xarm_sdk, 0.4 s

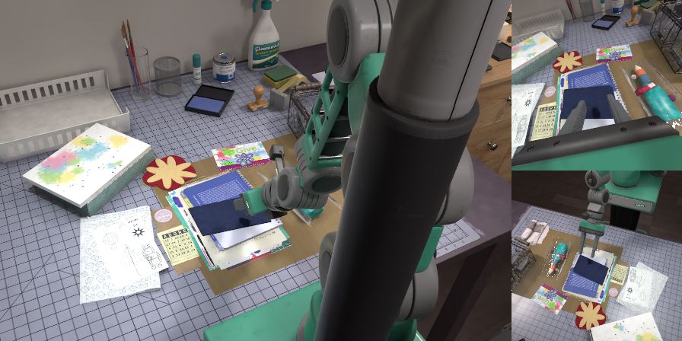R 492 -59 840, 69 1 -73, 1 -100 0, 48. Camera -202 325 1624, 65 -37 -66, -46 -89 4
arm.set_servo_cartesian([492.3, -58.8, 840.2, -179.9, -43.4, 0.7])
arm.set_gripper_position(369)

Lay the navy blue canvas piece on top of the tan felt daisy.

arm.set_servo_cartesian([493.8, -59.1, 832.1, -180.1, -43.4, 0.7])
